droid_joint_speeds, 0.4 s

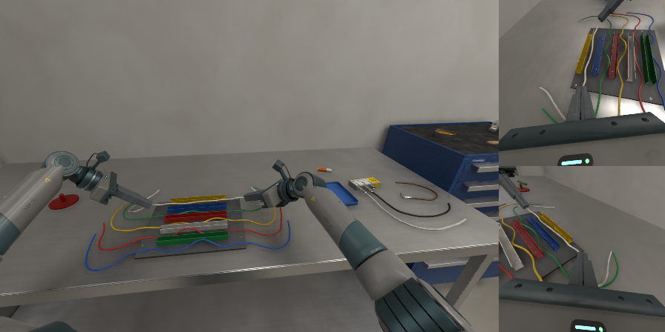R joints 69 -22 -55 45 -104 50 -36, 681 426 884, 11 85 -51, 99 -13 0, 0. L joints -29 65 56 92 -80 82 -45, 453 691 885, 62 -35 -71, -49 -87 0, 0. Torso joints 580. Camera 130 56 1336, 75 50 -44, 56 -83 0

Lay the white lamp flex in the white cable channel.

[0.06, 0.02, 0.02, 0.03, 0.02, 0.05, 0.04, 1.00, 0.00, 0.03, 0.09, -0.03, 0.02, 0.09, 0.01, 1.00, 0.000]
